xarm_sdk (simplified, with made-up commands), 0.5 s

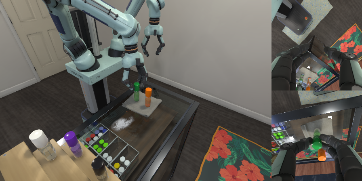R 601 -240 1058, 17 -4 -99, 24 97 0, 19, tips 0 -23 176, 15 17 177, -15 21 177. L 498 65 1111, 0 0 -100, 71 71 0, 46, tips 0 35 177, 15 -34 178, -15 -33 178. Camera 974 -700 1487, -50 61 -61, 78 63 -1
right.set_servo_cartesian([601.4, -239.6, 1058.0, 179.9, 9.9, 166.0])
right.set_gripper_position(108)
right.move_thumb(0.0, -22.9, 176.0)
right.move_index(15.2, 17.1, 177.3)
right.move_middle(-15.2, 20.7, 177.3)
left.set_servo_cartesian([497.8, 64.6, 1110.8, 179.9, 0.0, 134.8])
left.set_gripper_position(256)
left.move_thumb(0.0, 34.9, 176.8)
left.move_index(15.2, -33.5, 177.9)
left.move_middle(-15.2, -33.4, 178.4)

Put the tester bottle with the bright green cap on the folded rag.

right.set_servo_cartesian([601.6, -239.5, 1051.4, 179.9, 9.9, 166.1])
right.set_gripper_position(25)
right.move_thumb(0.0, -10.4, 171.5)
right.move_index(15.2, 7.9, 173.8)
right.move_middle(-15.2, 10.4, 174.0)
left.set_servo_cartesian([497.7, 64.5, 1110.8, 179.9, 0.0, 134.9])
left.set_gripper_position(259)
left.move_thumb(0.0, 35.0, 176.8)
left.move_index(15.2, -33.3, 178.0)
left.move_middle(-15.2, -33.5, 178.6)
